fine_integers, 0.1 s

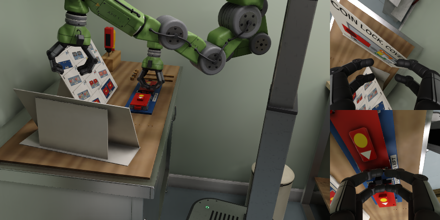R 449 45 48, 0 21 -98, -100 -2 0, 2, tips 18 -11 132, 18 7 128, -18 6 129, -18 -6 130. L 522 559 265, 11 9 -99, 75 65 14, 45, tips 18 31 131, 18 -30 131, -18 -30 131, -18 29 130. Base. Camera -54 1448 621, 26 -87 -41, -95 -32 6
44869,4493,4782,-21316,20909,2171,172,1841,-1092,13218,1842,680,12801,-1842,615,12948,-1842,-597,12969,52183,55858,26474,12740,27973,1932,4484,1842,3064,13106,1842,-3020,13059,-1842,-2964,13071,-1842,2947,13044,0,0,0

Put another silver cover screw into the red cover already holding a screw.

44807,4479,4630,-21309,20929,2205,0,1841,-1092,13118,1842,580,12801,-1842,515,12948,-1842,-497,12969,52197,55862,26469,12744,27980,1920,4459,1842,2996,13108,1842,-3000,13056,-1842,-2911,12994,-1842,2909,13039,-10,-6,0
